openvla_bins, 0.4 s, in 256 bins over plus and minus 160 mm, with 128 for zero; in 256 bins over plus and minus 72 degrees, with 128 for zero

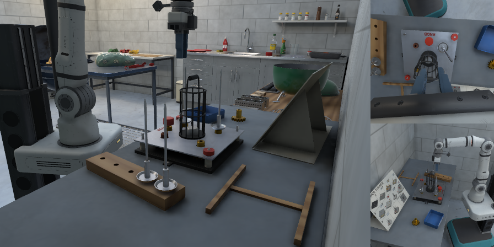R -11 -219 869, -1 95 31, 37 -28 88, 22. Base. Camera 356, 1 -95 -31

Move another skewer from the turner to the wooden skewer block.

136 128 160 128 128 128 52 128 128 128
